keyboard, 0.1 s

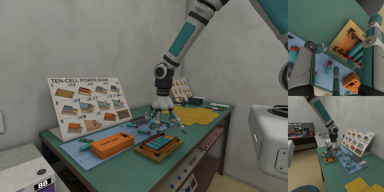R 88 246 629, 0 100 1, -84 1 -55, 69, tips 0 -42 147, 110 -36 132, 25 35 147, -25 35 147, -111 -36 131. Base. Camera 305, 1 16 99, 100 -3 0

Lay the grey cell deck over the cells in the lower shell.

> a6 w15 e5 z15 thumb 0 -1 0 middle 0 1 0 ring -1 1 0
